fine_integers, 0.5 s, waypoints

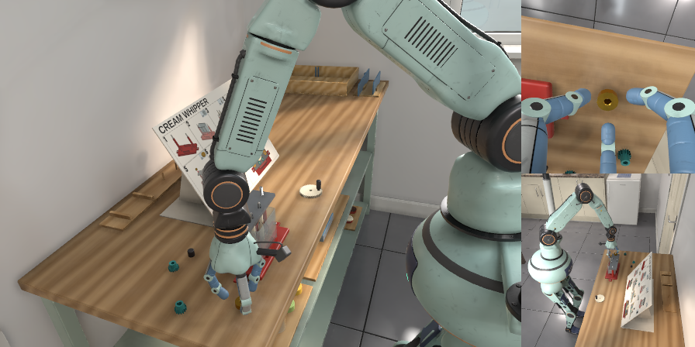R 385 215 853, -1 0 -100, 34 94 0, 48, tips 0 -31 147, 28 16 146, -28 16 146. Base. Camera 96 679 1421, 38 -79 -49, -91 -40 -7
38503,21472,85273,-5400,-30885,21,4772,0,-3082,14671,2774,1640,14638,-2807,1646,14645,0,0,0

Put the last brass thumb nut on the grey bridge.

38447,21488,83717,-5406,-30878,27,3080,0,-2112,14669,2029,1200,14638,-2063,1211,14645,17,4,0
